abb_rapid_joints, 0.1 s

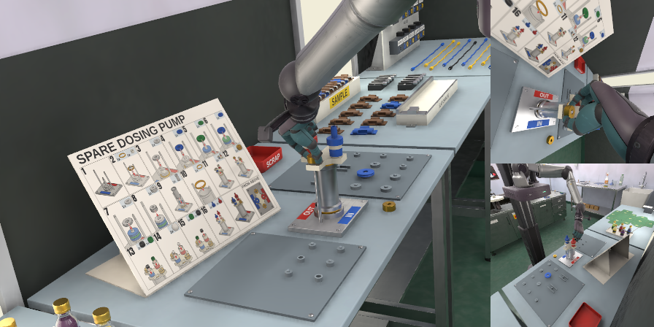R joints -70 97 -55 94 42 27 37, 489 54 964, -24 -43 -87, 87 -49 0, 11, tips 17 28 124, 15 65 125, 6 43 69, -10 40 61, -21 40 55. Torso joints 975. Base. Camera -12 1119 1369, 50 -80 -32, -86 -49 -13
MoveAbsJ [-69.7,96.7,-54.9,93.6,42.0,27.3,36.6], vmax, fine, tool0;
g_MoveTo 11.3;
Set_thumb [16.6,28.0,123.8];
Set_index [15.2,65.2,125.0];
Set_middle [6.5,43.3,68.7];
Set_ring [-10.1,40.3,60.8];
Set_little [-20.8,39.6,55.1];
Set_torso [975.3];
Set_base [0.0,0.0,0.0];

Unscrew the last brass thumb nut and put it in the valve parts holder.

MoveAbsJ [-63.7,86.1,-40.6,106.8,33.4,-10.4,17.0], vmax, fine, tool0;
g_MoveTo 0.0;
Set_thumb [16.5,39.8,120.9];
Set_index [17.1,52.3,121.2];
Set_middle [6.5,43.3,65.8];
Set_ring [-10.1,40.3,58.6];
Set_little [-20.8,39.6,53.1];
Set_torso [973.7];
Set_base [0.1,-0.2,0.0];
